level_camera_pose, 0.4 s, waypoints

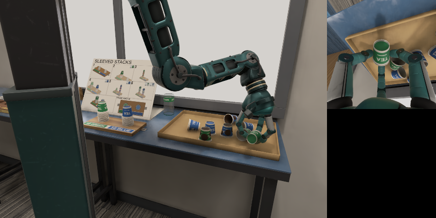R 313 304 647, 11 99 13, -35 -9 93, 41, tips 0 -31 152, 26 15 152, -22 13 150. Base. Camera 356, 0 31 95, 100 1 0
R578576412511599513465491593041t500500500i500500500m500500500 B500500500

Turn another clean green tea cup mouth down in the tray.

R582575411497600495449503586025t500505499i493496498m502499500
